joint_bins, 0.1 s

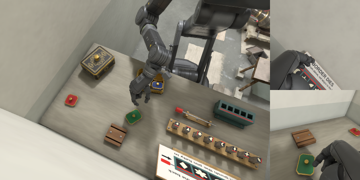R joints 6 28 -8 110 -1 -78 87, 482 -341 881, 41 23 -89, 46 -89 -1, 14, tips 15 26 124, 15 68 125, 6 43 73, -10 41 64, -21 39 58. L joints 9 27 12 104 92 -47 34, 502 244 1104, 27 -96 1, -96 -27 -4, 96, tips 15 12 123, 21 -106 124, 4 -106 125, -13 -107 122, -28 -104 102. Torso joints 367. Base. Camera 735 -352 1580, -40 -3 -91, -14 99 3

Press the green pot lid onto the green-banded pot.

134 133 127 114 142 143 114 37 128 128 128 128 128 128 128 128 128 128 128 128 128 128 128 128 128 128 128 128 128 128 255 128 128 128 128 128 128 128 128 128 128 128 128 128 128 128 128 128 128 128
